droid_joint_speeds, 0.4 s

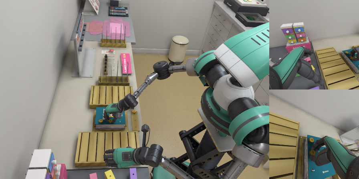R joints 58 39 -68 94 26 -85 85, 559 -190 34, 0 0 -100, 84 -54 0, 14, tips 14 33 124, 23 64 125, 6 60 124, -10 43 56, -22 42 51. L joints 31 24 -14 107 44 -77 37, 547 114 171, 1 -56 -83, -100 0 -1, 96, tips 15 12 123, 21 -106 124, 4 -106 125, -13 -107 122, -28 -104 102. Torso joints 302. Base. Camera 640 632 1001, -18 -73 -65, -98 16 9

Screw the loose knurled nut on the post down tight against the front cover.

[0.01, -0.40, 0.12, -0.40, -0.13, -0.62, 0.67, 1.00, 0.000, 0.000, 0.000, 0.000, 0.000, 0.000, 0.000, 0.000, 0.000, 0.000, 0.000, 0.000, 0.000, 0.000, 0.000, 0.00, 0.00, 0.00, 0.00, 0.00, 0.00, 0.00, 0.00, 0.000, 0.000, 0.000, 0.000, 0.000, 0.000, 0.000, 0.000, 0.000, 0.000, 0.000, 0.000, 0.000, 0.000, 0.000, -0.001, 0.000, 0.000, 0.000]
